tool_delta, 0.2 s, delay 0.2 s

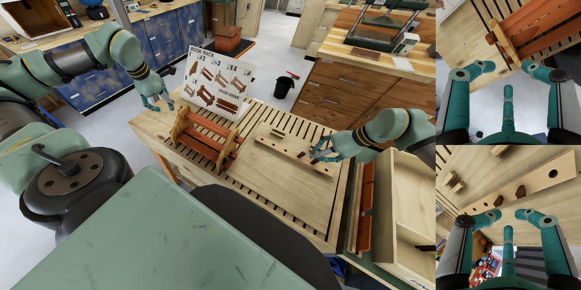R 395 499 315, -29 94 20, -11 18 -98, 27, tips 0 -22 147, 19 10 147, -19 11 147. L -211 382 478, 15 96 22, 83 0 -56, 50, tips 0 33 147, 29 -16 147, -28 -16 147. Base. Camera 613, 0 81 59, 100 0 0

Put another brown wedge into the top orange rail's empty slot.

R539499509500501500499t500501500i500500500m500500500 L500500500500500500499t500500500i500500500m500500500 B500500500
